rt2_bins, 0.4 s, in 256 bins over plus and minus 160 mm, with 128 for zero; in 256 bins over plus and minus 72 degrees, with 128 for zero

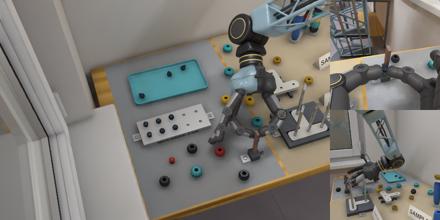R 503 189 847, -89 19 -42, 20 98 3, 7, tips 0 -17 158, 30 94 177, 0 14 162, -30 105 172. Base. Camera -47 462 1715, 62 -6 -78, -19 -98 -8

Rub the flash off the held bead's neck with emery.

0 128 128 148 128 128 128 255 128 128 128 128 128 128 128 128 128 128 128 128 128 128 128
